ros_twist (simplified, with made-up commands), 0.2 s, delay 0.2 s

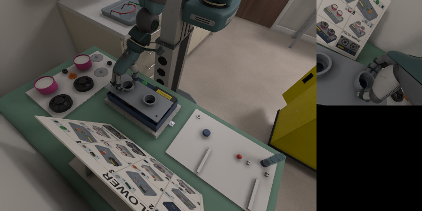R -55 -496 117, 7 -3 -100, -35 -94 1, 42, tips 15 18 124, 24 75 125, 6 75 126. Base. Camera 242 -794 563, -26 52 -81, 84 53 6

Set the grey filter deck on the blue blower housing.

twist: {linear: {x: 0.002, y: -0.002, z: -0.063}, angular: {x: -0.04, y: -0.02, z: -0.04}}
gripper: {position: 0.027}
thumb: {thumb_x: 0.000, thumb_y: 0.000, thumb_z: 0.000}
index: {index_x: 0.000, index_y: 0.000, index_z: 0.000}
middle: {middle_x: 0.000, middle_y: 0.000, middle_z: 0.000}
cmd_vel: {linear: {x: 0.000, y: 0.000}, angular: {z: 0.00}}
